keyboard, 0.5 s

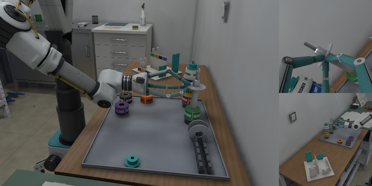R 178 306 718, 100 2 -7, -2 100 -2, 0, tips 0 -7 199, 4 3 198, -4 3 199. Base. Camera 466, 0 42 91, 100 -1 0

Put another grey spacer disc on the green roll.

> f50 i1 j5 z10 thumb 0 -10 4 index 11 8 7 middle -11 8 6
